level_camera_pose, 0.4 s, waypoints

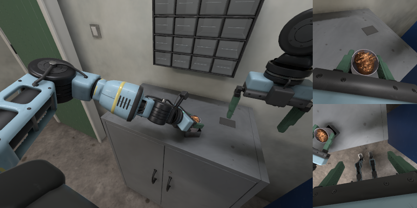R 266 235 248, 0 100 0, 90 0 -43, 110. L 171 381 393, 77 53 34, 40 0 -91, 54. Camera 456, 0 59 81, 100 0 0
R567559312500600500590500457110 L543595348577553534540500409054

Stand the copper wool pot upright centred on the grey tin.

L543595348577553534540500409090
